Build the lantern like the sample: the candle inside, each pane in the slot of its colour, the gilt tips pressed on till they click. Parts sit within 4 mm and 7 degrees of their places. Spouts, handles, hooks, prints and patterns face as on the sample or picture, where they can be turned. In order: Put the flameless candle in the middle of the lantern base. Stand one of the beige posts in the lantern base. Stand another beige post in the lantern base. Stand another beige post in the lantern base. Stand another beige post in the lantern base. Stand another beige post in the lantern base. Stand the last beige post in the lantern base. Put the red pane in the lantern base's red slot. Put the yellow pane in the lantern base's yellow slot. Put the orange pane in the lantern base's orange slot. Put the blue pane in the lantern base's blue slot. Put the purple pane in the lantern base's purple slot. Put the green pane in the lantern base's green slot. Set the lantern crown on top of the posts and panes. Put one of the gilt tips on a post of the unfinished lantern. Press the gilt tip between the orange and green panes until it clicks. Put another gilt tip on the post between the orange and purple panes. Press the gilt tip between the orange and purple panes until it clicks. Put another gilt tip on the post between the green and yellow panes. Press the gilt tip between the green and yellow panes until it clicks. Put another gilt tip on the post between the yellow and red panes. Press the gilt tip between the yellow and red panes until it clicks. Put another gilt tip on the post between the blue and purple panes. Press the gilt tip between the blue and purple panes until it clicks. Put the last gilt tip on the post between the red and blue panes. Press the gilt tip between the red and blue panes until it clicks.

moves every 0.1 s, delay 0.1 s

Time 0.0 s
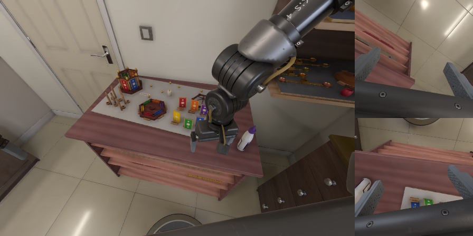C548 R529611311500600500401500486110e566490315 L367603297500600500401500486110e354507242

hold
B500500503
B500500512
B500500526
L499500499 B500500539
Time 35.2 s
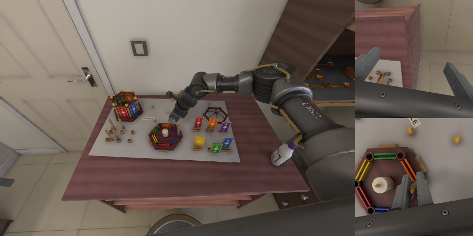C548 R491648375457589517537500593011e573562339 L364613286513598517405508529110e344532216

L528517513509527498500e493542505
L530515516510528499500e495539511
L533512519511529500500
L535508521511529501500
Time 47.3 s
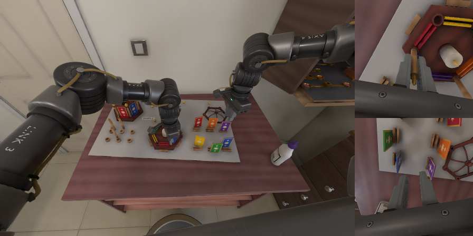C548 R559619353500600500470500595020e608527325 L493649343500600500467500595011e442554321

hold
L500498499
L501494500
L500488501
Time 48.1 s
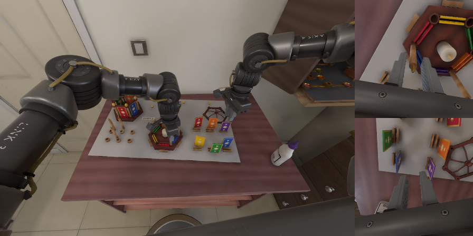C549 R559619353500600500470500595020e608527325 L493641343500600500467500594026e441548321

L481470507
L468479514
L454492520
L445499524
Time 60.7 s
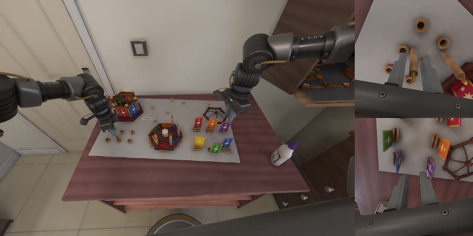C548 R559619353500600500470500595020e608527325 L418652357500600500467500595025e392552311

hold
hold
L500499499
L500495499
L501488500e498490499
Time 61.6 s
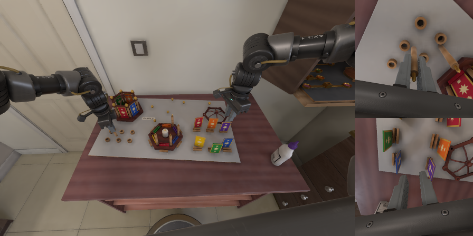C548 R559619353500600500470500595020e608527325 L419644357500600500467500595011e392545310

L544484503
L554494504
L560503504
L561509504
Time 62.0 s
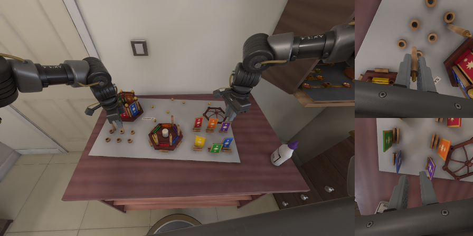C548 R559619353500600500470500595020e608527325 L433637358500600500467500595011e400542314

L558511503e545509514
L552510503
L544508502
L535507502
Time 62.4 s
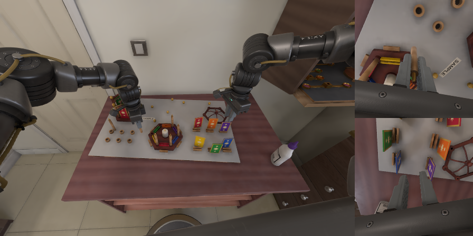C548 R559619353500600500470500595020e608527325 L455641359499600500467500595011e417546319

L523505502
L514503501
L507501500
L502500500
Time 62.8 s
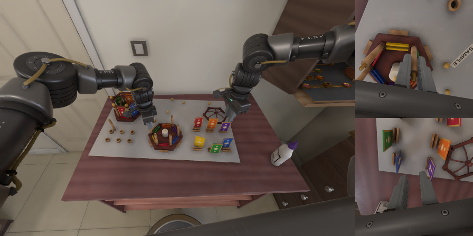C548 R559619353500600500470500595020e608527325 L466643360499600500467500595011e427548321

hold
hold
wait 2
L500501500
L499503500
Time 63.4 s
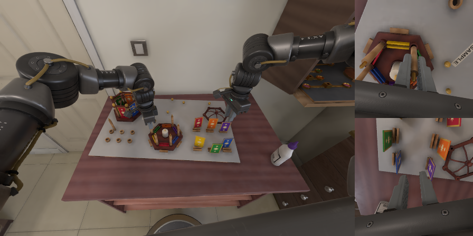C548 R559619353500600500470500595020e608527325 L467643360500600500467500595011e427548321

L499505500
L500506500
L500506500500500499500
L500505499
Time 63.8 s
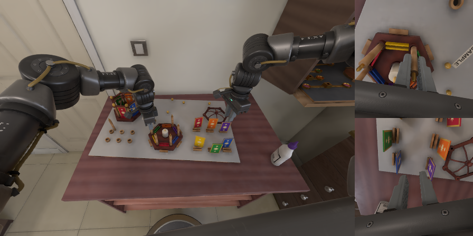C548 R559619353500600500470500595020e608527325 L467645360500600500467500595011e427550321

L499505499
L500507499
L500508500
L500509500
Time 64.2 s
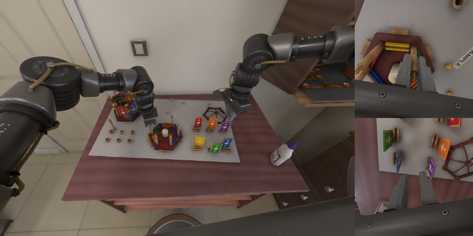C548 R559619353500600500470500595020e608527325 L467646360500600500467500595011e427551321

L500509500
L499510500
L499511500
L499512500
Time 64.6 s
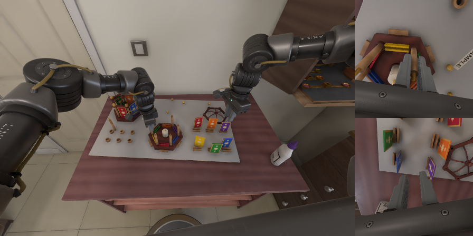C548 R559619353500600500470500595020e608527326 L467648360500600500467500595011e427552321

L500512500
L500513500
L499513500
hold
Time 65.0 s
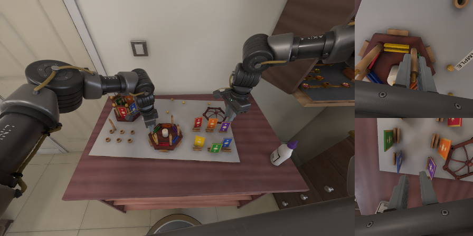C548 R559619353500600500470500595020e608527326 L467649361500600500467500595012e428553322

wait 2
L499505500
L499501500500500501515
L499500500
hold
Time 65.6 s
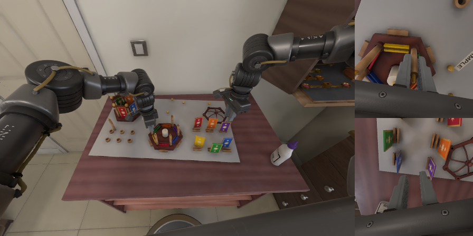C548 R559619353500600500470500595020e608527325 L467649360500600500467500595015e427553321

hold
L500498498
L500494499
L499488500
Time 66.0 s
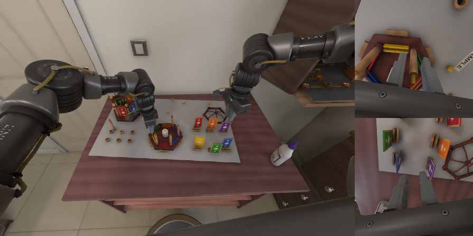C548 R559619353500600500470500595020e608527325 L467649360500600500467500595026e428553321

L499476501e497480499
L498465501
L492458501
L482457502
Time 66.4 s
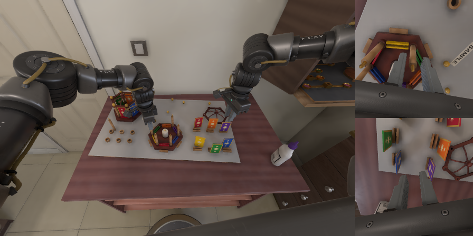C549 R559619353500600500470500595020e608527325 L466641360500600500467500595026e426546320

L467466506
L454479509
L444493511
L439503512e468499492
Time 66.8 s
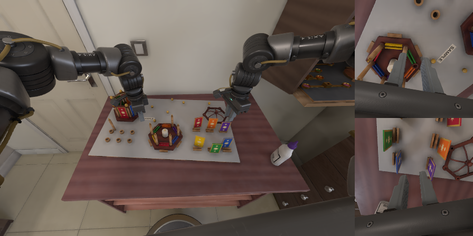C548 R559619353500600500470500595020e608527325 L455627362500600500467499594026e418537318

L438510512e472503493
L439513512
L444515511500500500500
L447514510
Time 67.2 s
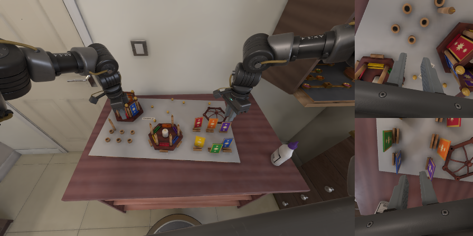C548 R559619353500600500470500595020e608527325 L432630367500600500467500595026e406538315

L456512508
L464509506
L476506504
L485503503
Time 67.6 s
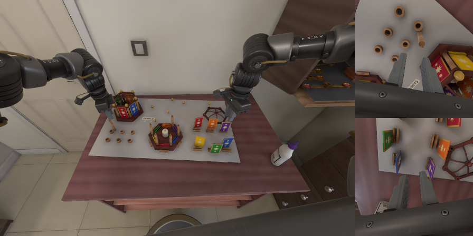C548 R559619353500600500470500595020e608527325 L414635370500600500467500595026e401542314

hold
L498501501
hold
hold
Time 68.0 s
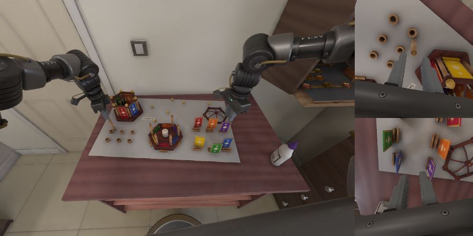C548 R559619353500600500470500595020e608527325 L410636371500600500467500595026e400544314

hold
L500505499
L499511499
L499522499
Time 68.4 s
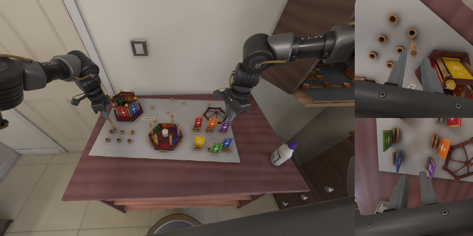C548 R559619353500600500470500595020e608527325 L410637371500600500467500595026e400544314

L499529500
L500532499
L500527500
L501519500
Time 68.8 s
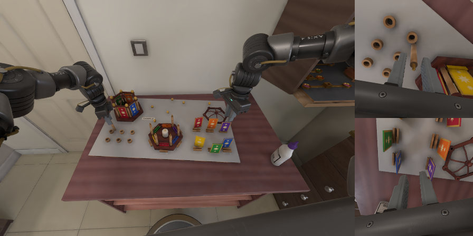C548 R559619353500600500470500595020e608527325 L410647371500600500467500595026e401551315

L501512500
L501505500
L500502499
hold
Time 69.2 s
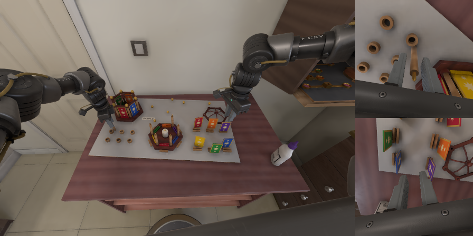C548 R559619353500600500470500595020e608527325 L410652371500600500467500595026e402555315

L499500500500500500474
hold
hold
hold
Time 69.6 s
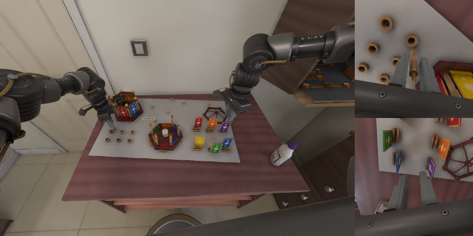C548 R559619353500600500470500595020e608527325 L410652371500600500467500595013e402555315

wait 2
L500499500
L500495500
L501489500
L501479500
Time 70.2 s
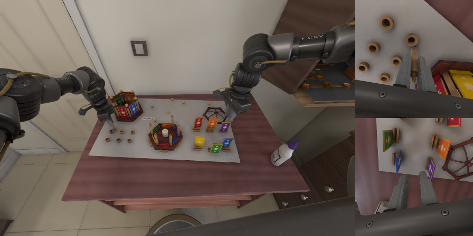C548 R559619353500600500470500595020e608527325 L410651371500600500467500595011e402555315

L503471499
L511467500
L522470501
L537478502
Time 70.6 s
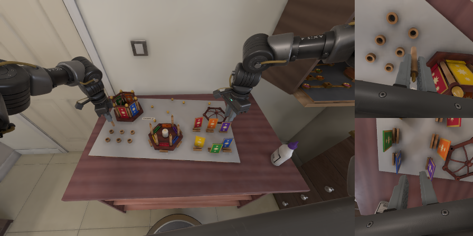C548 R559619353500600500470500595020e608527325 L413640371500600500467500595011e401548314

L549486503
L557495503
L559501503
L559506503
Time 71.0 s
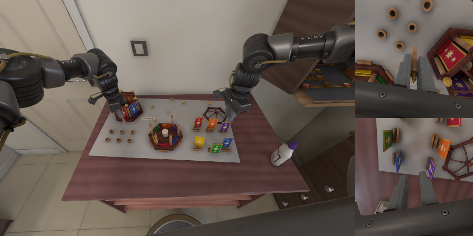C548 R559619353500600500470500595020e608527325 L431635372500600500467500595011e409545317

L558508504
L558510504
L557510503
L554510503
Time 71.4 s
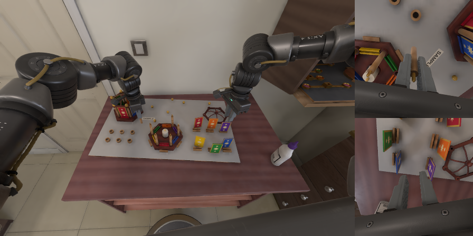C548 R559619353500600500470500595020e608527325 L454639373500600500467500595011e427549321

L548508503
L540507502
L531505502
L521504501
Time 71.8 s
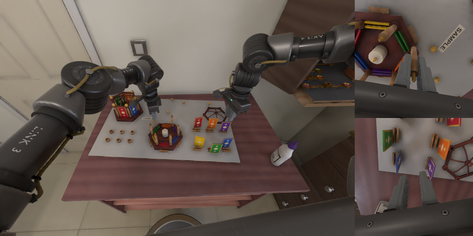C548 R559619353500600500470500595020e608527325 L471642374500600500467500595011e445554321

L512503501
L506501501
hold
hold
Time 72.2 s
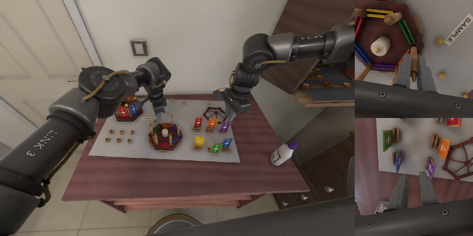C548 R559619353500600500470500595020e608527325 L477643375500600500467500595011e453556319

hold
L499501500
L499502500
L499504500
L499505499
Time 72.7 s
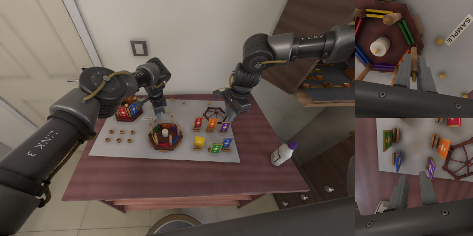C548 R559619353500600500470500595020e608527325 L476643375500600500467500595011e454557319

L500506499
L500506500
L500506500
L500505500
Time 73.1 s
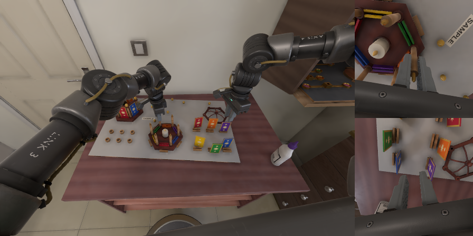C548 R559619353500600500470500595020e608527325 L476646375500600500467500595011e454558319

L500506500
L499507500
L499508500
L499509500
